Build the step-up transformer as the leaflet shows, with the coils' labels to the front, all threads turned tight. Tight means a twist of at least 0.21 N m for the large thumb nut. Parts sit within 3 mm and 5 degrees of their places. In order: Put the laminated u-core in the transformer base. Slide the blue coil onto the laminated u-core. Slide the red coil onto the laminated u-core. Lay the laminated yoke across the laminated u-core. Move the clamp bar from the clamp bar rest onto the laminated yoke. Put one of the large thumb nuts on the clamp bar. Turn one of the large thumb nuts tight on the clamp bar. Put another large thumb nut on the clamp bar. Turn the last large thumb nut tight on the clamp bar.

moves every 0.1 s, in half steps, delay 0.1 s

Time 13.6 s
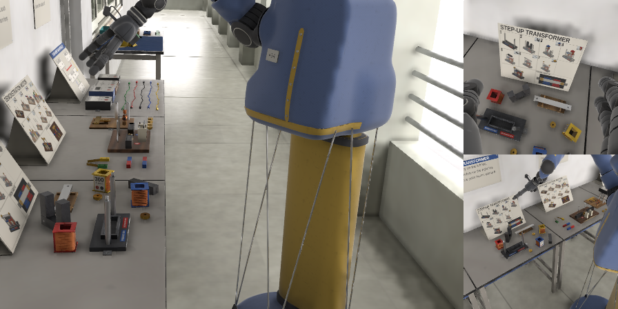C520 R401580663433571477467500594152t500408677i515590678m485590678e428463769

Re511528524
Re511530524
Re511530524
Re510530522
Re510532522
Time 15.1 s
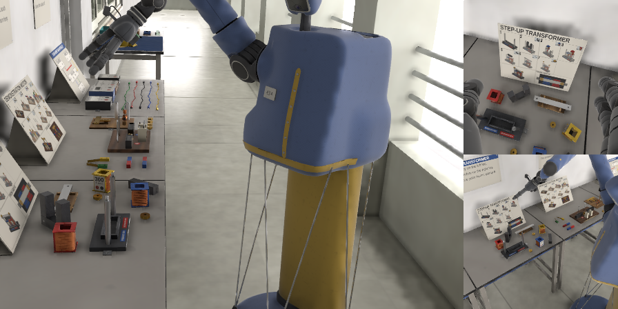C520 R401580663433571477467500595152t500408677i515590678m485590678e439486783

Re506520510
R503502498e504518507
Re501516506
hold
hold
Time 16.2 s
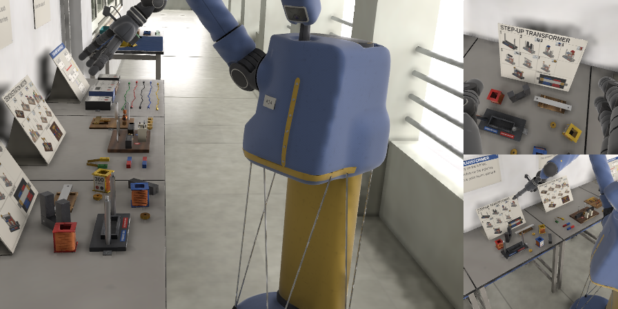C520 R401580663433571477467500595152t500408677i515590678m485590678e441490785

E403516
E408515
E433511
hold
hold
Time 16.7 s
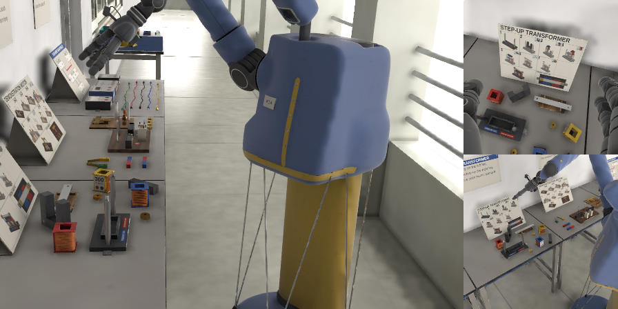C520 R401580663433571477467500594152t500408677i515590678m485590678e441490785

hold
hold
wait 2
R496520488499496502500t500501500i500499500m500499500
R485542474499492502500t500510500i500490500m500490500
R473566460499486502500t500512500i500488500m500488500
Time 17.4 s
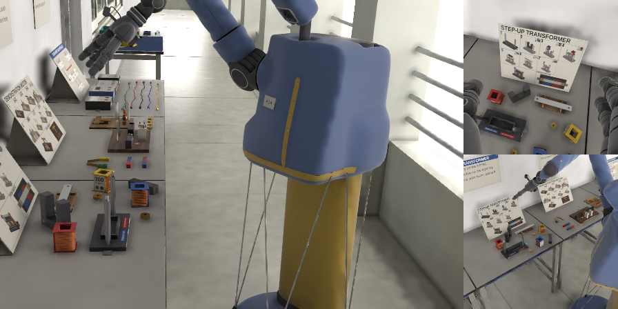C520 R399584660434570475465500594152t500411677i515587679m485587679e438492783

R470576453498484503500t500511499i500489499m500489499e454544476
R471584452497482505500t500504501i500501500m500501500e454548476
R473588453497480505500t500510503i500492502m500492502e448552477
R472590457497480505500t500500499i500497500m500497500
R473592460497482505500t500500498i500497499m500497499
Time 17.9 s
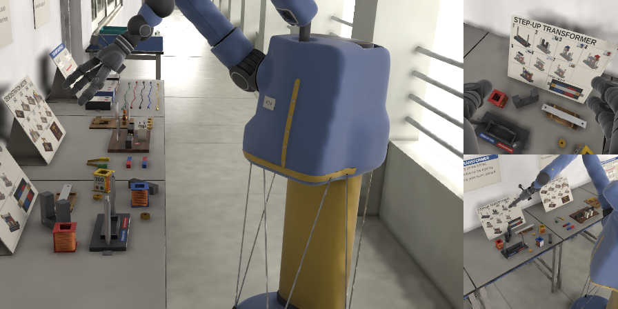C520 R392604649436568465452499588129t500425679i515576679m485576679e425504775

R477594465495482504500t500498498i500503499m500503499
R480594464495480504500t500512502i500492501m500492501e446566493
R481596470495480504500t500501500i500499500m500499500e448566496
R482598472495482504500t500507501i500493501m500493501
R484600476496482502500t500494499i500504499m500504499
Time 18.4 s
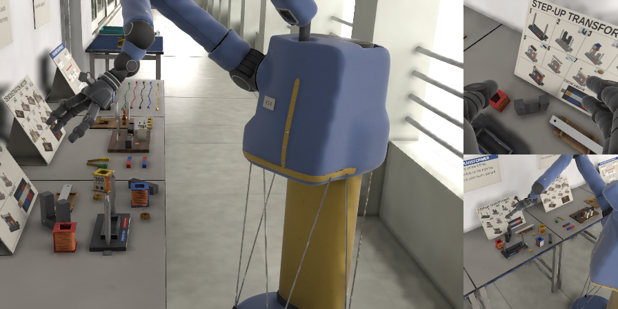C520 R385629639440565454438499579121t500428678i515571679m485571679e412521770

R487602480496480502500t500496499i500503499m500503499e446580507
R489602484495480504500e450580512
R492594486495482504500e453582516
R496580491496486502500e452588525
R499554494497490501500e456582534
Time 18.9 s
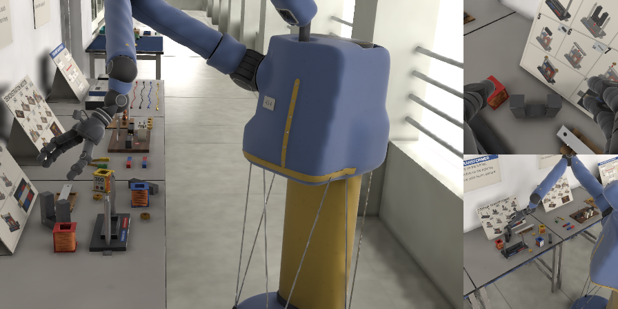C520 R381657633447562443426499568128t500424677i515574678m485574678e400541771

R498528499497494501500
hold
hold
hold
R503500499
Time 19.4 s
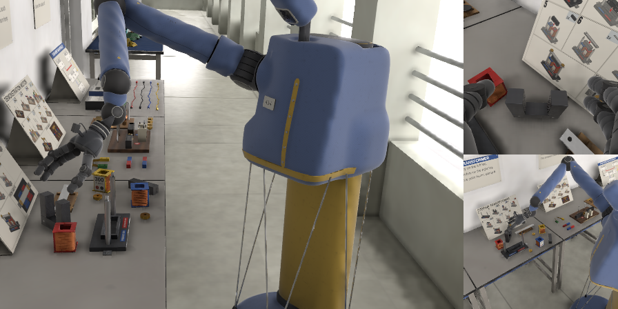C520 R381660633448562441425500566128t500424677i515574678m485574678e396547773

hold
R503500499
R501500498
hold
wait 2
R504520490500498500500e483538504
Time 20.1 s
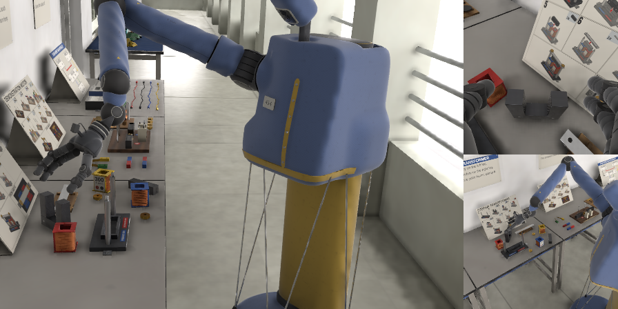C520 R380660633448562441425500566128t500424677i515574678m485574678e396547773

R503542480500496500500e473570502
R502558485e469584504
R504558493e472584511
R504556500e473586517
R503554502t500507500i500496500m500496500e478582517
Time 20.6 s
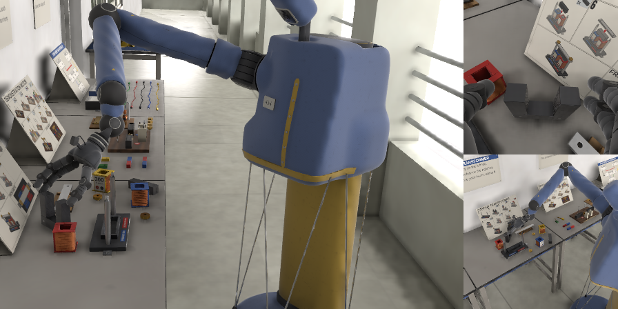C520 R380672630449562440424500565128t500424677i515574678m485574678e389567774

R502542501t500514500i500488500m500488500e486558508
R502532501i500488500m500488500
R502516501i500488500m500488500
R502506501t500501500i500501500m500501500
R501500503t500503501i500492501m500492501
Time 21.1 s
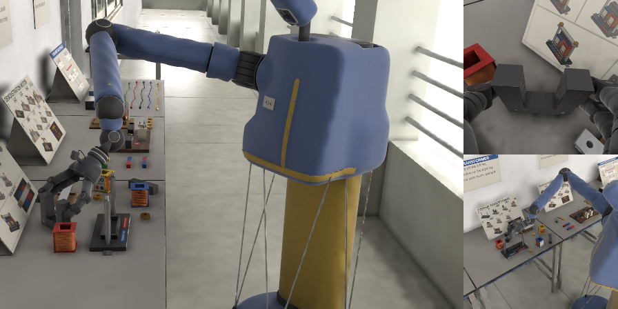C520 R380680630449562440424500565107t500435676i515565678m485565678e387575775

R501500503t500517501i500482501m500483501
R499500502t500529500i500474500m500474500
Rt500529499i500477499m500477499
Rt500534497i500474498m500474498
Ri500474498m500474498
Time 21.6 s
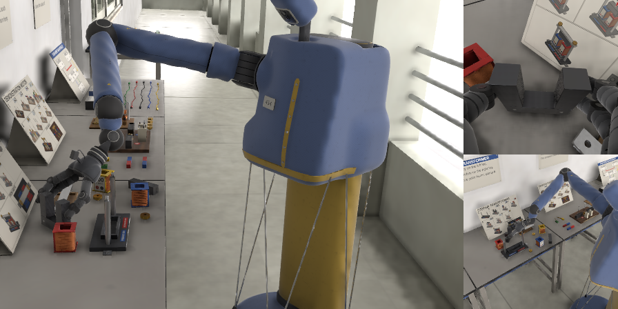C520 R380680631449562440423500564104t500435677i515561678m485561678e387575776

hold
Rt500533497
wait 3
R503494499
R503486499
R503474499500502500500
R503460499499504502500
R510446499499510502500i500472498m500472498
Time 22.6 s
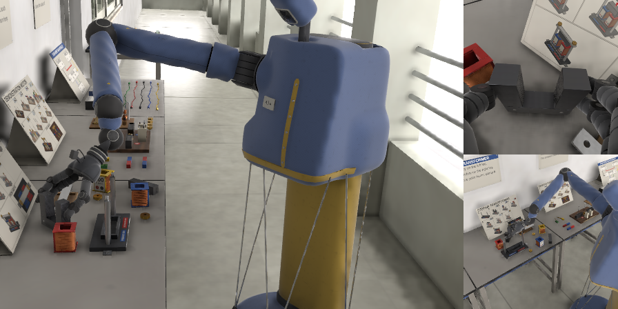C520 R379679631449562440424500565104t500435677i515561678m485561678e388573776

R518438502499516502500
R525434497499520502500e517454442
R532434494500524500500e524444423
R546436491500528500500e532442398
R557436491501530503500e543436381
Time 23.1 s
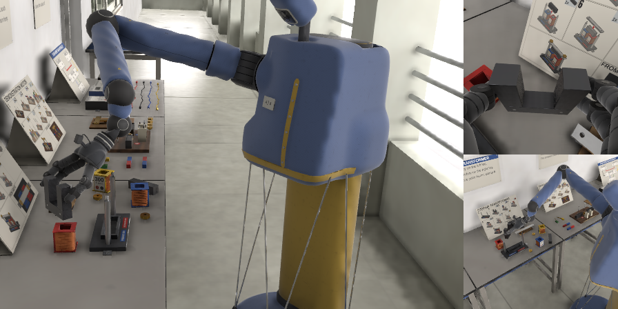C520 R384665631440562449436501576104t500435677i515561678m485561678e393561761

R570442489501532503500e556434363
R577446489501534503500e570432355
R576456488502532501500e575442363
R570466489502530501500e585432376
R566472491501528503500e604414381
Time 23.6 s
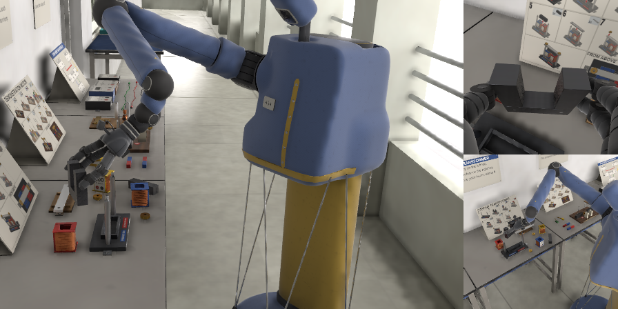C520 R401653628429562467459501591104t500435677i515561678m485561678e410545728

R566474491501528503500e620410386
R566476491501526503500e622420397
R560482494502524501500e609442414
R553486495502520501500e595456429
R545490495502518501500e588462441
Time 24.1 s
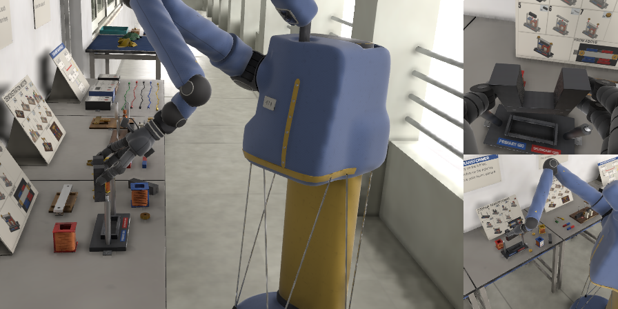C520 R417650626423562484480501598104t500435677i515561678m485561678e438526704

R538494495502514501500e579468452
R530492497502510501500e560476467
R522494499500506500500e541484478
R512494500e521494489
Re507500497
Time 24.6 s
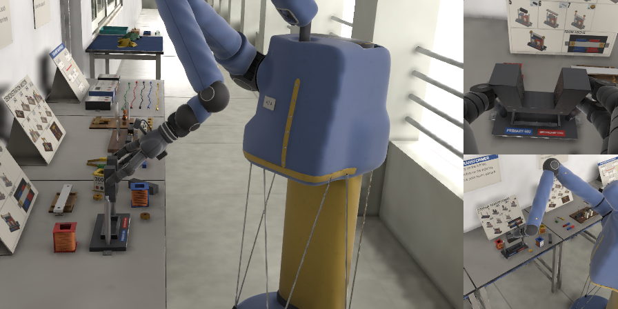C520 R424650625422562492490500599104t500435677i515561678m485561678e451521696

hold
hold
R506500499e514498492
R504508500e525496487
R503518499499500502500e537494478
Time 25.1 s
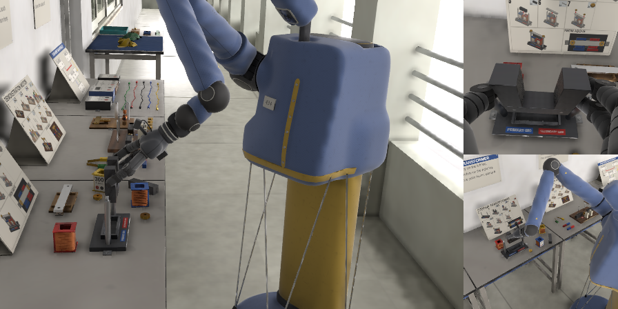C520 R424652625422562492490500599104t500435677i515561678m485561678e454520695

R501524498e540496473
R499536497499498502500e525512471
R501544498e505528473
R503548499e496538472
R503546499e495538474
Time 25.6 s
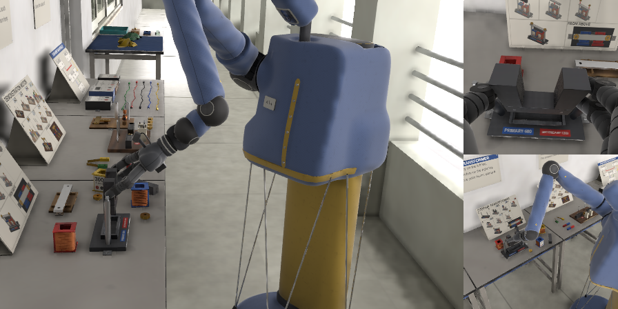C520 R423662625421561491489500599104t500435677i515561678m485561678e458525687

R504540500e498534477
R505530503e496528483
R505524503e497524486
R503518502499498502500e497518489
R503516502e496516491
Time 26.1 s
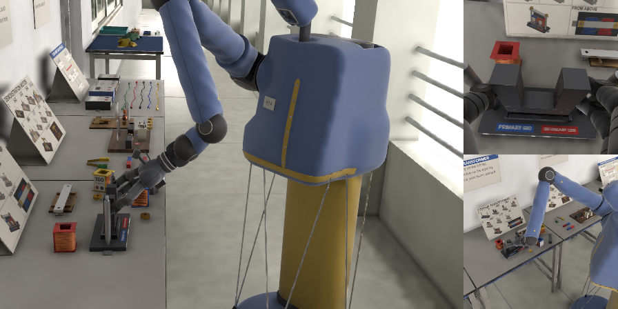C520 R423673624421561491489500599104t500435677i515561679m485561678e458532682

R503514502e498516492
R503516502e497516493
R502518501e494516494
R502504501e496506500
Re493502503
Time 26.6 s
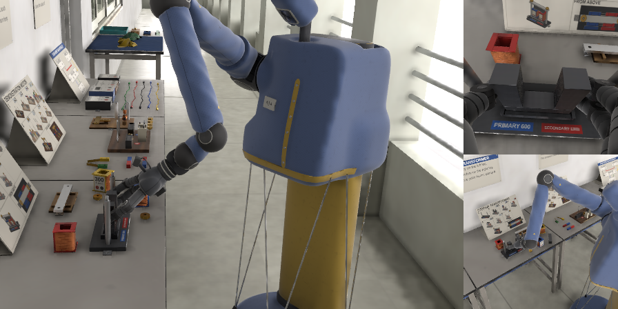C520 R423677625421560492489499599103t500435677i515561679m485561678e458535680

hold
hold
R501506498t500524500i500479499m500479499
R502506497t500508500i500493500m500493500
R502504497t500499500i500501500m500501500
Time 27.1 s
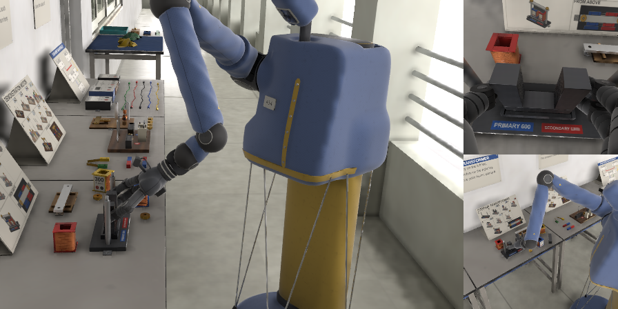C520 R423677624421560491489500599104t500435677i515562679m485562678e458536680

R501502494t500497500i500502500m500501500
Rt500496500i500502500m500502500
Rt500495500i500502500m500502501
Rt500494500i500504500m500503501
Ri500504499m500503500
R504502500t500493499i500505499m500501499
R521498501i500505499
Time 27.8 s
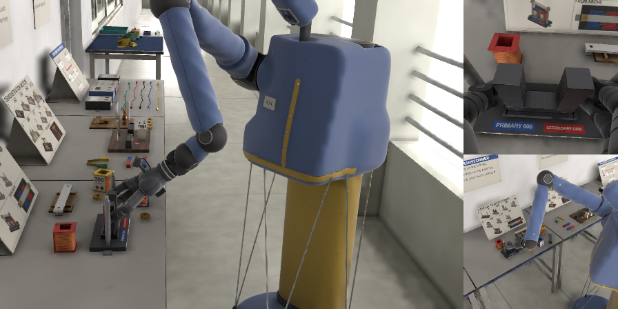C520 R423677624421561491489500599111t500434677i515566679m485569679e458536680

R538492502t500492499i500506499m500499500
R549476504t500493498i500501499e529476499
R552462506501498498500t500503499i500496500m500495500
R547454512502492497500t500515500i500488500m500488500
R539460521501484494500i500487501m500488500
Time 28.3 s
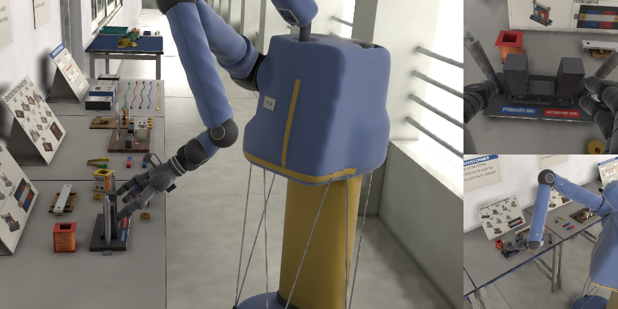C520 R433671625422561490487500599115t500430676i515568678m485566678e463528681

R529476532502474492500i500487500m500488500
R529490541504468490500t500504500i500488500m500489500
R526496546505464489500t500503500i500495500m500495500
R525498548503464488500t500505500i500495500m500495500
R522498549505464489500t500508500i500496500m500498500e429474588
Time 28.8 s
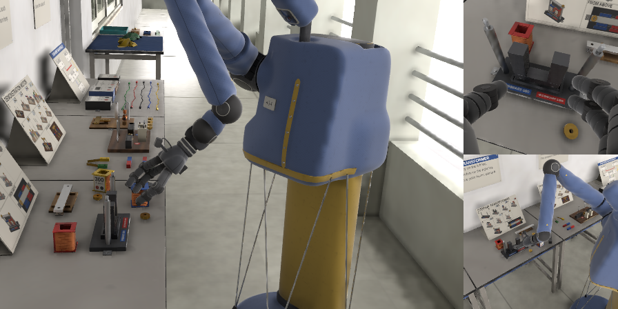C520 R441667634432567472461499592085t500443676i515552678m485550678e452518698

R521500550506464490500t500505500i500492499m500492499e422480596
R519500549506462490500i500498500m500499500e412490608
R516502550506462490500t500508500i500495500m500495500e404500622
R513502551507462488500t500502500i500502500m500503500e398510635
R512502550509464489500i500502500m500502500e396522643
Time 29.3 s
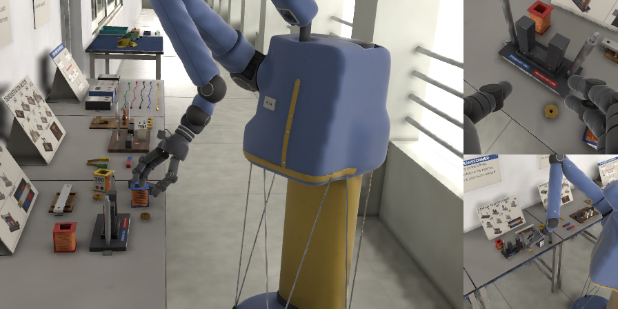C520 R446667647450575455433499574071t500452676i515546678m485545678e431516725

R507502549508464491500e398534651
R506504548508464491500e406542656
R503502549510464492500t500499500
R498504548509464494500
R494506548510464495500
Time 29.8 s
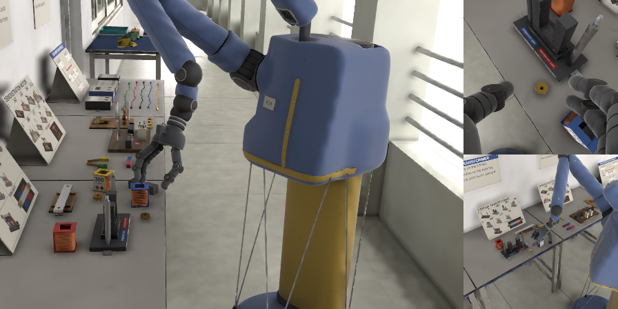C520 R447667660471581449413500549074t500451676i515548678m485547678e410525762

R490506548511462493500
R483506546511462493500
R479508546510464495500
R475508541511464497500e474562618
R469508535511464497500e473580608
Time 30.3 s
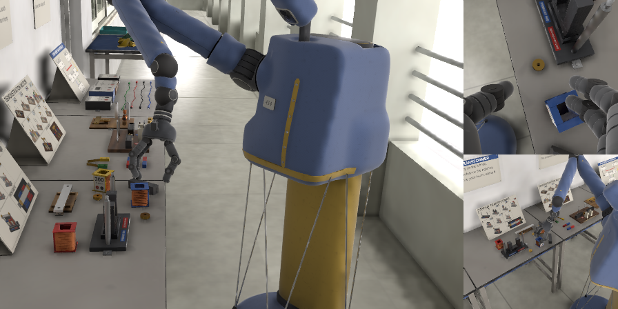C520 R443669673492587451401500517075t500451676i515548678m485547678e400540796

R463510529513464498500e474586592
R461512525512464500500e481574568
R466510517510470499500e488552542
R474508508507478500500e492534521
R487506502504488500500e494520510
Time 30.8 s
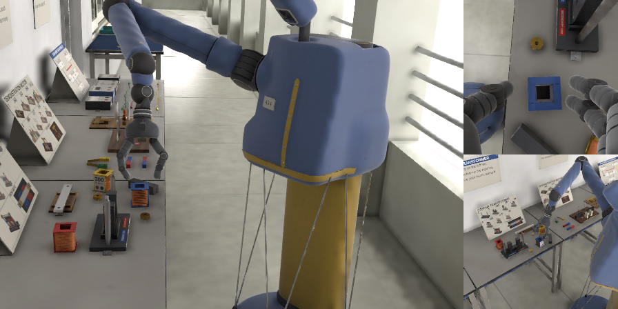C520 R434671680507591459401501486075t500451676i515548678m485547678e395556811

hold
R502502501
hold
hold
R506516499501498503500
R510536499501496503500e488532497
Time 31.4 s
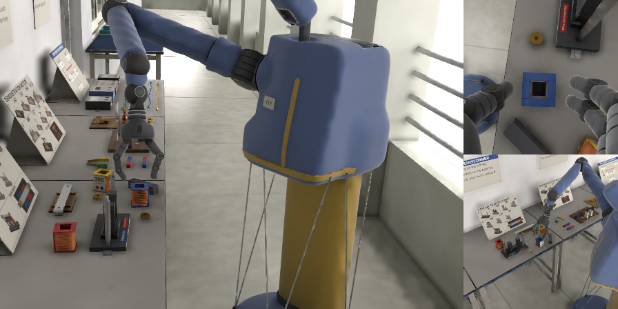C520 R433673680508592460402500482075t500451676i515548678m485547678e395558811

R507552500499496502500e483558501
R503558502t500502500i500498500m500498500e483558504
R503548502t500511500i500489500m500489500
R504534500t500512500i500488500m500488500
R503518499t500512500i500488500m500488500
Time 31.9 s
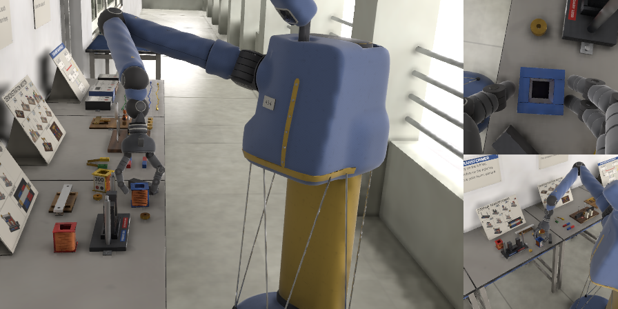C520 R433685680508591460402500480056t500460676i515539678m485539678e391568809

R503508499t500501500i500499500m500499500
Rt500510498i500494499m500493499
Rt500521494i500485496m500485496
Rt500529490i500478494m500478494
Rm500478494
Rt500530490i500476494m500476494
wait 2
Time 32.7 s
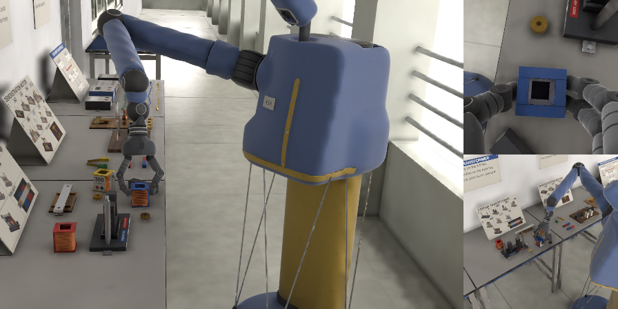C520 R433686680508591460402500480052t500463676i515537677m485537678e391569808

R503486499
R504468500
R512446503
R524430503500502500500e515460514
R533418492e517444499
R538412476500502500500
